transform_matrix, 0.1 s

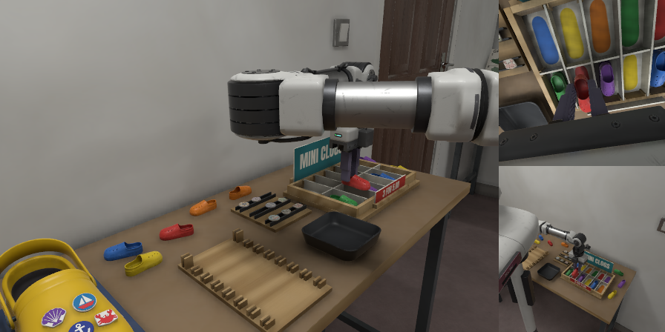R 527 -303 74, 0 0 -100, -37 -93 0, 21. Base. Camera 403 515 385, 40 -85 -33, -91 -41 -3
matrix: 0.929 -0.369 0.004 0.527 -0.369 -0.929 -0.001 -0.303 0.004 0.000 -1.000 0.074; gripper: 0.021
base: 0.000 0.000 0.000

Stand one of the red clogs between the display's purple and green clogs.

matrix: 0.929 -0.370 0.004 0.528 -0.370 -0.929 -0.001 -0.303 0.004 0.000 -1.000 0.071; gripper: 0.000
